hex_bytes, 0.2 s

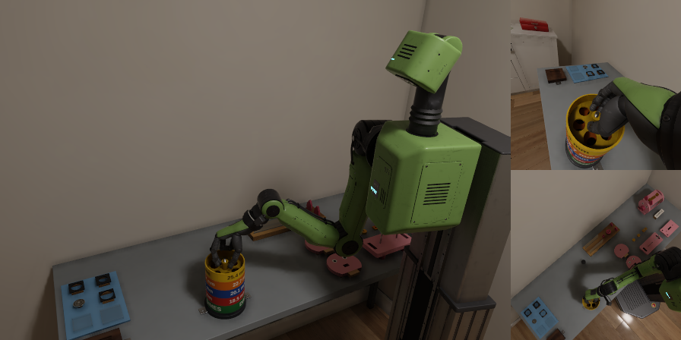R -73 746 944, -13 93 -33, -95 -1 32, 21, tips 15 29 124, 24 64 125, 6 64 125, -10 40 63. Base. Camera 904, 1 43 90, 100 -2 0

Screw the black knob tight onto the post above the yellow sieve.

8038017F6800800800C798008008007F380E8088008008008007FC80E800800800
